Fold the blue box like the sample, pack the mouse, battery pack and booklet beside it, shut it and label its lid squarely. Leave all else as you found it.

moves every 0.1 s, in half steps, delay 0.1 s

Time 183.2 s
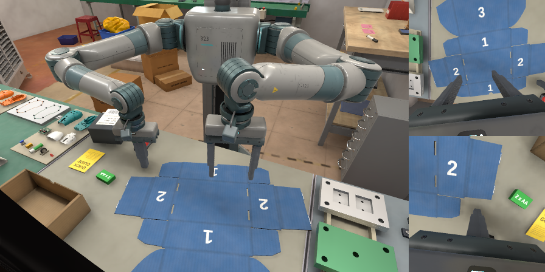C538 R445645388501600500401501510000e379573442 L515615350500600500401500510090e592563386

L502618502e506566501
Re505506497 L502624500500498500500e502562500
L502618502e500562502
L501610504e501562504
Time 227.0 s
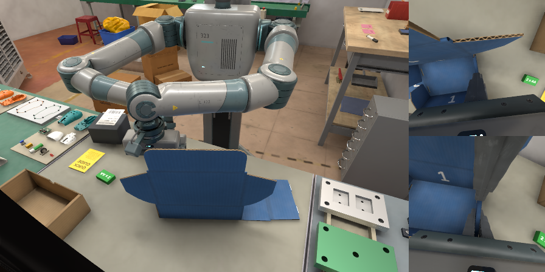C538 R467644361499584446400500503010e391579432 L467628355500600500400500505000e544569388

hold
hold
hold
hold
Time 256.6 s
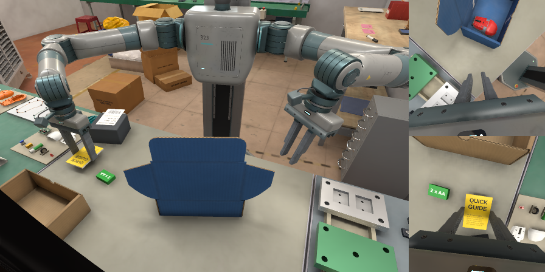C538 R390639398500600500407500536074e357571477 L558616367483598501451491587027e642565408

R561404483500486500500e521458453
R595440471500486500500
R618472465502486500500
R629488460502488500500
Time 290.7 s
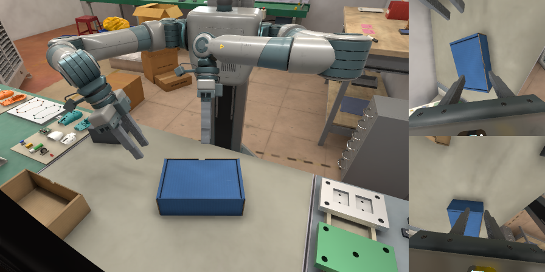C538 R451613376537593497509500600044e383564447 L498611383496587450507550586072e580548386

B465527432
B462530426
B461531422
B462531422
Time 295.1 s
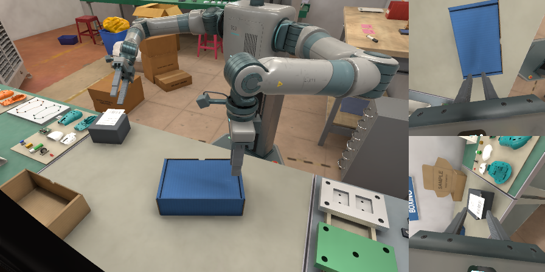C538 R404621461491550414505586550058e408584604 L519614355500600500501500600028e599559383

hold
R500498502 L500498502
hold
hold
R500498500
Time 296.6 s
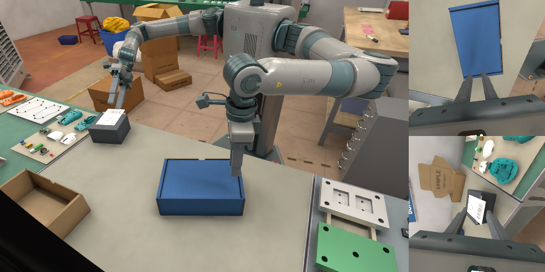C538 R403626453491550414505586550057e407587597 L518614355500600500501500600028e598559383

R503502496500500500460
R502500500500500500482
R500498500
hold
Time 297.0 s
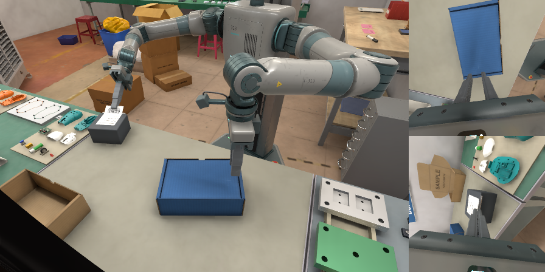C538 R403626452492550414505586550000e407588595 L518614355500600500501500600028e598559383

hold
hold
R500496500
R500490498
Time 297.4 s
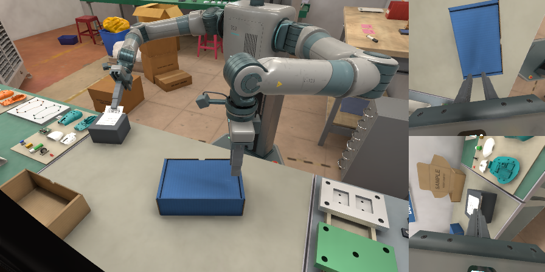C538 R403626452492550414505586550000e407588595 L518614355500600500501500600028e598559383

R501482496
R499468494
R500458488
R499444482e491474477
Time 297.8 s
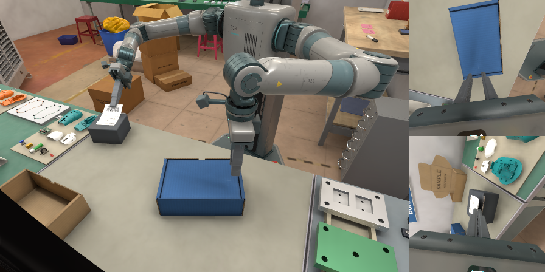C538 R402623451492550414505586550000e406587594 L518614355500600500501500600028e598559383

R500432476e490470472
R498420469e489464466
R499414467e489464462
R500412472e491464466
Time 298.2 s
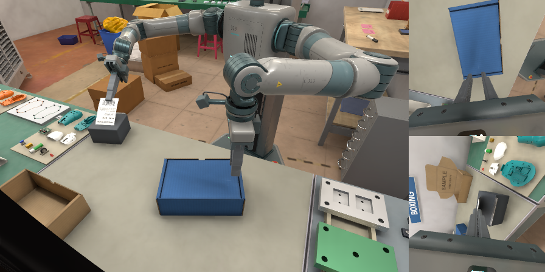C538 R402611447492550414505586550000e404581590 L518614355500600500501500600028e598559383

R501418480e492464469
R501442490 Le496494501
hold
R502488500
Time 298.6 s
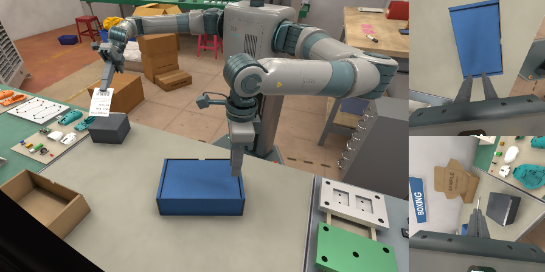C538 R402601444492550414505586550000e404577587 L518614355500600500501500600028e598559383

hold
hold
hold
R534500473
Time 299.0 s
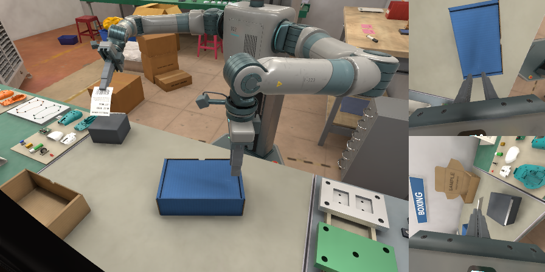C538 R402600444492550414505586550000e404576586 L518614355500600500501500600028e599558383

R567502443498498500500
R595502417
R600502409500498500500
R602500408500498502500
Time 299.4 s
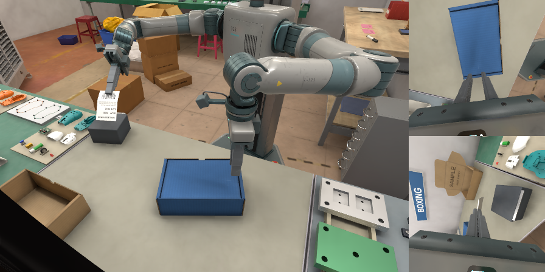C538 R414601433493550414505587550000e403579574 L518614355500600500501500600028e599558383

R604500410e512514376
R606500410500498500500e516510379
R604500410500498500500
R604504412500498500500
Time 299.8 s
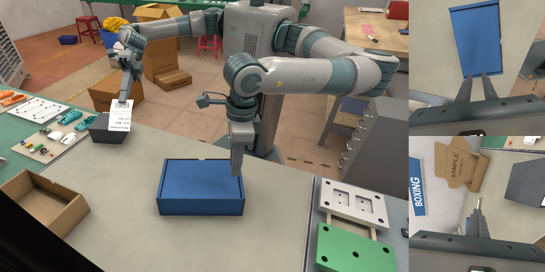C538 R428601419493550414504586550000e404580559 L519614355500600500501500600028e599558383

R604504412
R599504419498498500500
R596502425
R591504432498496500500e542508403
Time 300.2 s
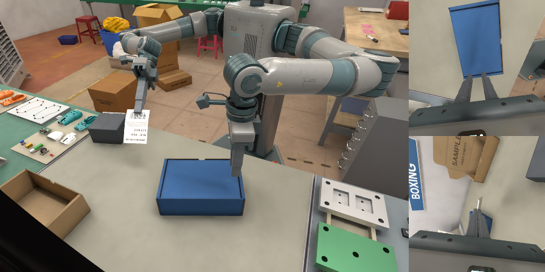C538 R445602404494550414503586550000e409583539 L519614355500600500501500600028e599558383

R588504434
R588506436
R588506436500498500500 L500498502
R590508436
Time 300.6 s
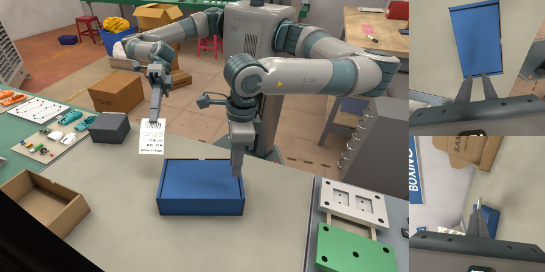C538 R460603393496550414503587550000e416584523 L519614355500600500501500600028e599558383

R590506436500498500500
R590506436
R590506436
R590506436498498500500
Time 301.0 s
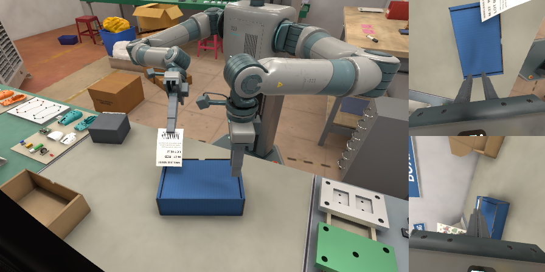C538 R476605380497551414502586550000e429586506 L519614355500600500501500600028e599558383

R590506436
R590506436500498500500
R586506440500498500500
R561502458
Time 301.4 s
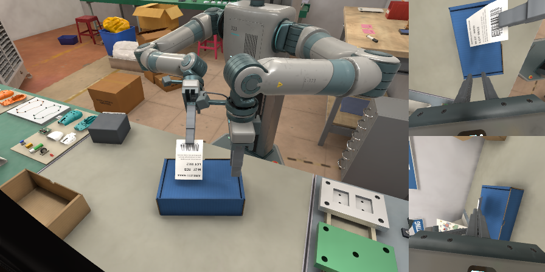C538 R491607369497551414502586551000e441586493 L519614355500600500501500600028e599558383

R533500481
hold
hold
hold
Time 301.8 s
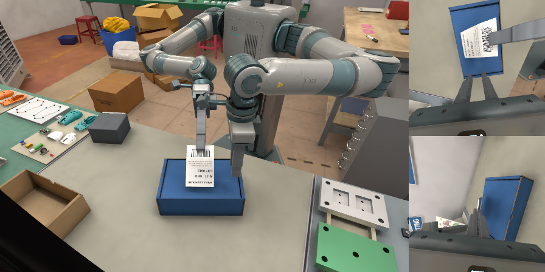C538 R495607366498550414502586550000e445586490 L518614355500600500501500600028e598558383

hold
hold
hold
R499496504
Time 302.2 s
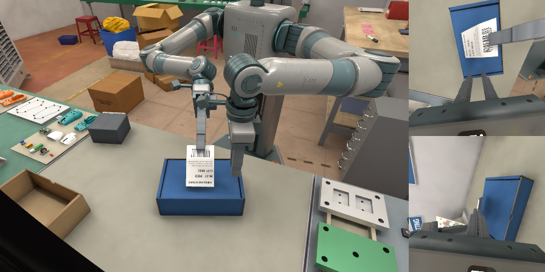C538 R495607366498550414502586550000e445586490 L519614355500600500501500600028e599558383

hold
hold
R501516504
R501534506500498500500
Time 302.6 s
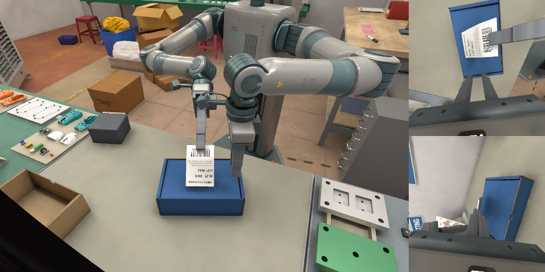C538 R495607366498550414502586550000e444586490 L519614355500600500501500600028e599558383

R503552508
R500556512
R502558514
R500558516
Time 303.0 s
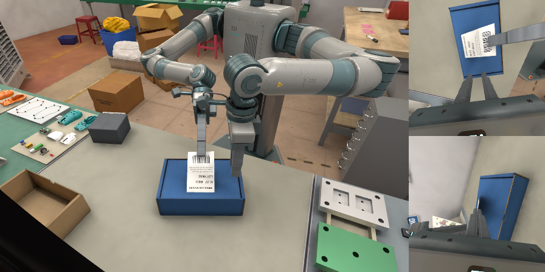C538 R495616368499550414501586550000e444593492 L519614355500600500501500600028e599558383

R502552516e498534512
R500544514e499526510
R501526510
hold
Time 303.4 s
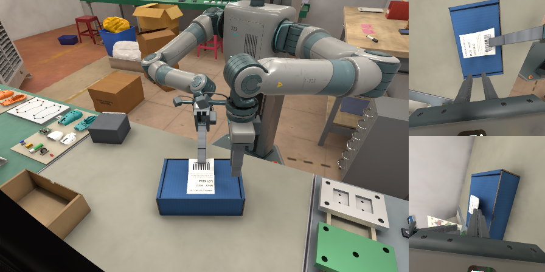C538 R496624369499550414501586550000e444597494 L519614355500600500501500600028e599558383

hold
hold
hold
L465510503
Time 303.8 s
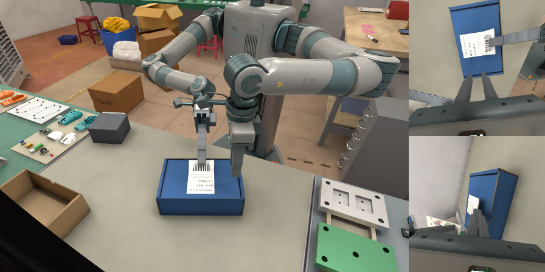C538 R496625370499550414501586550000e444598494 L519614355500600500501500600028e599558383

L431524504502500500500
L400536504
L394540503502500500500
L405548502
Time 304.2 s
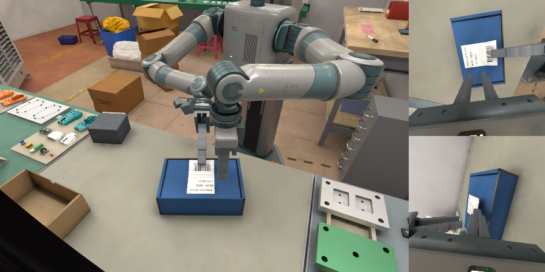C538 R496625370499550414501586550000e444598494 L506620355500600501501499600028e585560383

L421552505
L449552505500500500500
R500498502498500500513 L475540502498500500500
R500496502 L493524503490500501500
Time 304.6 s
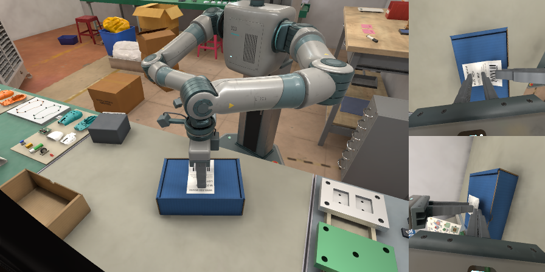C538 R495625370499550414501586550000e444598494 L495627355500600502501498600028e576563384

R502494502 L498512502479500503500
L498512502482500501500
R501490508
R502472543
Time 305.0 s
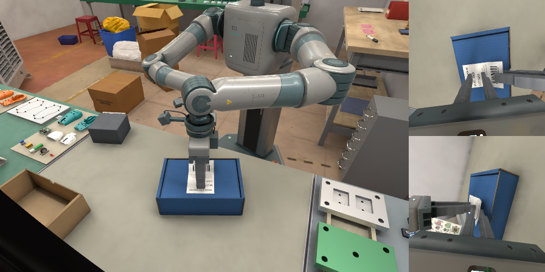C538 R495624369498550413501587550013e444598494 L495627355500600493501507600028e577564384

R499448579
R478430598
R451432588502500500540 L500506502
R427442560508500501540 L500484502
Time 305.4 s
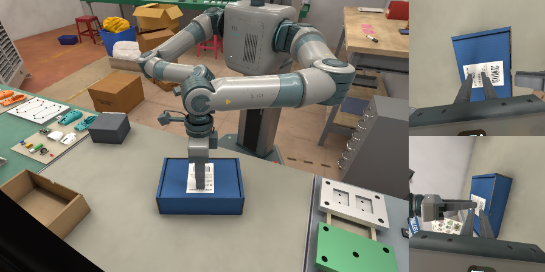C538 R493616382499550413501587550025e435595501 L495628355500600493501507600027e577564384

R414454538514500500540 L501462508
R406462519520500501517 L501462536
R406468509522500499500 L504476567
R405470502522500499500 L504504567e512502498
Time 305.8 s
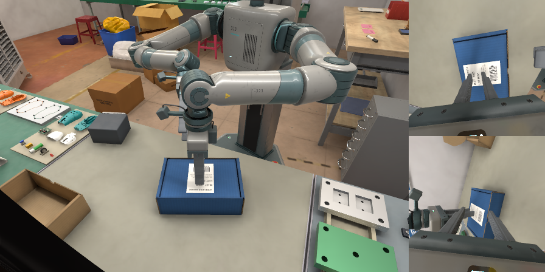C538 R478609387498558418501582558070e427584507 L495624359500600492501508600028e578562384

R405472500522498499500 L502524545e504510499
R401474500524500500500 L499532518
R407476499522500499500 L501534506
R435482501516500500500
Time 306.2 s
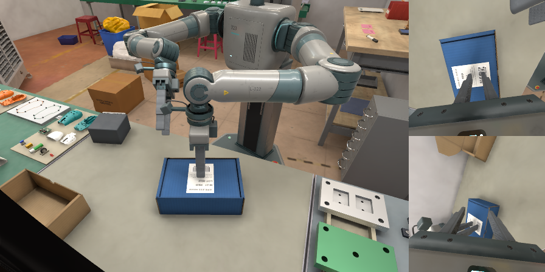C538 R462606386499568427501573568070e424574510 L495628365500600492501508600028e580563384

L502504502
R488496502 L504470503
L511432506498500500540
L531410513496500499540
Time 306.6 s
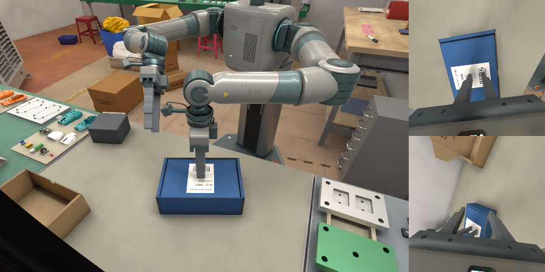C538 R458605386499571429501571571070e424571510 L495625365500600493501507600036e580562384

L555410522494500499534
L575430529492500499500e567468498
L586446531492500501500e577470499
L590456531492500499500e587480501
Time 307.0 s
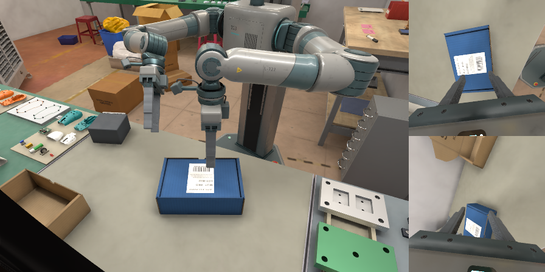C538 R458604386499571429501571571070e424571510 L506612368499599488501512599070e590556383

L592456534492500499500e587486502
L592456536492500499500e582490504
L594458536492500499500e582488508
L592458534492500499500
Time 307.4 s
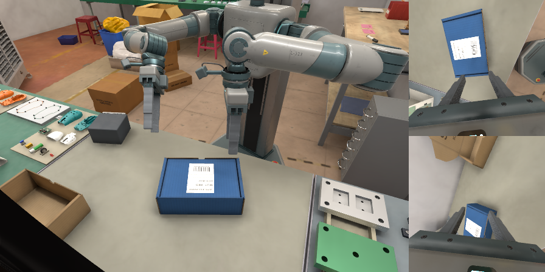C538 R458604386499571429501571571070e424571510 L519606373499599484501516599070e602554384

L588460531492500499500
L563472523
L534484515
L511494508
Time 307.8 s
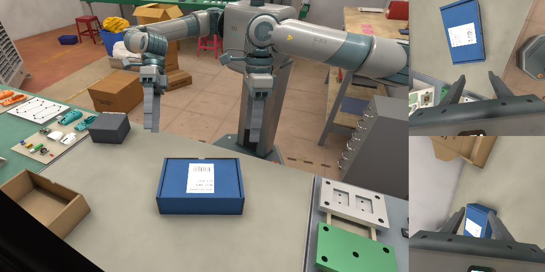C538 R458604386499571429501571571070e424571510 L533601377499598479501521598070e616552386

hold
hold
hold
hold
hold
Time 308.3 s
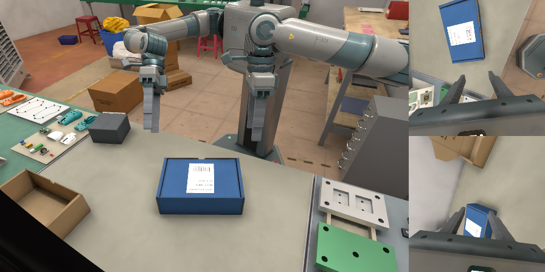C538 R458604386499571429501571571070e424571510 L533601377500598480501520598070e616552386

L499496506
hold
hold
hold
hold
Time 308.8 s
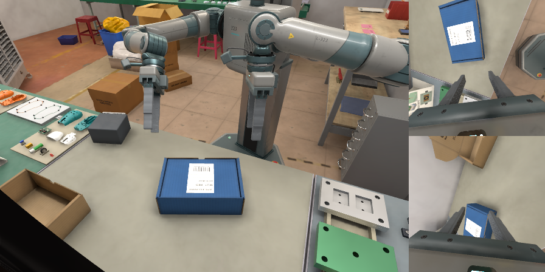C538 R458604386499571429501571571070e424571510 L533600378500598480501520598070e616552386

hold
hold
hold
hold
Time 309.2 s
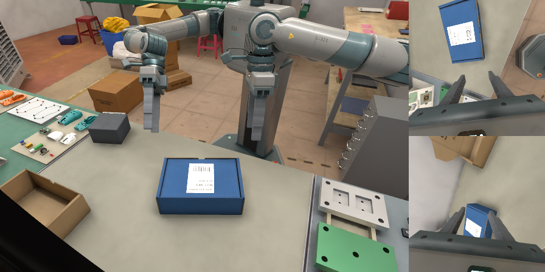C538 R458604386499571429501571571070e424571510 L533600378500598480501520598070e616552386

hold
hold
hold
hold
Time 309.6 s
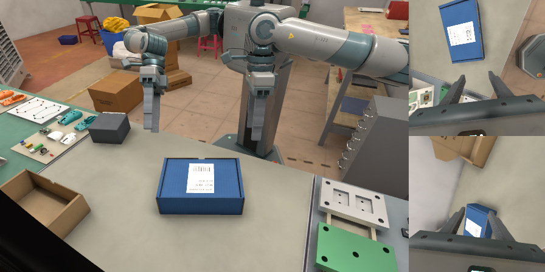C538 R458604386499571429501571571070e424571510 L533600378500598480501520598070e616552386

done
